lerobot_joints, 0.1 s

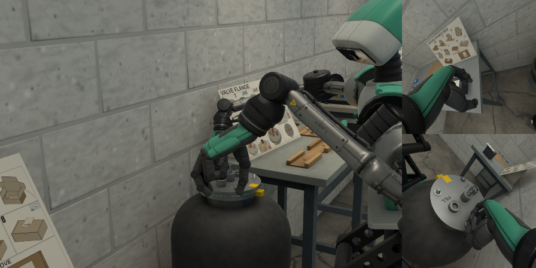R joints 95 51 -103 72 -49 69 97, 536 -245 29, -1 0 -100, -4 100 0, 5, tips 17 33 106, 18 62 108, 6 45 63, -10 42 56, -22 42 51. L joints 135 114 -96 137 81 -90 31, 339 399 232, 0 -1 -100, -99 -17 1, 44, tips 15 -17 125, 24 -76 125, 6 -77 125, -10 -40 66, -22 -39 60. Torso joints 251. Base. Camera 90 1215 567, 33 -91 -26, -94 -33 -3
{"right_j1.pos": 95.0, "right_j2.pos": 51.5, "right_j3.pos": -102.5, "right_j4.pos": 72.2, "right_j5.pos": -48.9, "right_j6.pos": 68.9, "right_j7.pos": 96.7, "right_grip.pos": 6, "right_thumb_x.pos": 16.9, "right_thumb_y.pos": 33.3, "right_thumb_z.pos": 105.9, "right_index_x.pos": 17.9, "right_index_y.pos": 62.4, "right_index_z.pos": 108.5, "right_middle_x.pos": 6.2, "right_middle_y.pos": 44.9, "right_middle_z.pos": 62.7, "right_ring_x.pos": -10.1, "right_ring_y.pos": 41.7, "right_ring_z.pos": 55.9, "right_little_x.pos": -21.8, "right_little_y.pos": 41.7, "right_little_z.pos": 50.6, "left_j1.pos": 135.4, "left_j2.pos": 113.8, "left_j3.pos": -96.1, "left_j4.pos": 137.0, "left_j5.pos": 81.4, "left_j6.pos": -90.2, "left_j7.pos": 31.4, "left_grip.pos": 46, "left_thumb_x.pos": 15.1, "left_thumb_y.pos": -17.2, "left_thumb_z.pos": 124.5, "left_index_x.pos": 23.8, "left_index_y.pos": -76.1, "left_index_z.pos": 125.4, "left_middle_x.pos": 6.4, "left_middle_y.pos": -76.7, "left_middle_z.pos": 125.4, "left_ring_x.pos": -9.6, "left_ring_y.pos": -40.4, "left_ring_z.pos": 66.4, "left_little_x.pos": -21.7, "left_little_y.pos": -39.5, "left_little_z.pos": 59.6, "t1.pos": 251.4, "forward.pos": 0.0, "left.pos": 0.0, "turn_left.pos": 0.0}

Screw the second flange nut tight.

{"right_j1.pos": 93.5, "right_j2.pos": 41.2, "right_j3.pos": -100.9, "right_j4.pos": 57.9, "right_j5.pos": -49.0, "right_j6.pos": 86.8, "right_j7.pos": 74.8, "right_grip.pos": 10, "right_thumb_x.pos": 16.2, "right_thumb_y.pos": 30.9, "right_thumb_z.pos": 105.9, "right_index_x.pos": 16.9, "right_index_y.pos": 65.4, "right_index_z.pos": 108.5, "right_middle_x.pos": 6.2, "right_middle_y.pos": 45.0, "right_middle_z.pos": 62.7, "right_ring_x.pos": -10.3, "right_ring_y.pos": 41.3, "right_ring_z.pos": 55.7, "right_little_x.pos": -21.4, "right_little_y.pos": 41.7, "right_little_z.pos": 50.5, "left_j1.pos": 135.4, "left_j2.pos": 113.8, "left_j3.pos": -96.2, "left_j4.pos": 136.9, "left_j5.pos": 81.3, "left_j6.pos": -90.1, "left_j7.pos": 31.4, "left_grip.pos": 46, "left_thumb_x.pos": 15.1, "left_thumb_y.pos": -17.3, "left_thumb_z.pos": 124.5, "left_index_x.pos": 23.8, "left_index_y.pos": -76.1, "left_index_z.pos": 125.4, "left_middle_x.pos": 6.4, "left_middle_y.pos": -76.7, "left_middle_z.pos": 125.4, "left_ring_x.pos": -9.6, "left_ring_y.pos": -40.4, "left_ring_z.pos": 66.5, "left_little_x.pos": -21.3, "left_little_y.pos": -39.5, "left_little_z.pos": 58.9, "t1.pos": 251.3, "forward.pos": 0.0, "left.pos": 0.0, "turn_left.pos": 0.0}
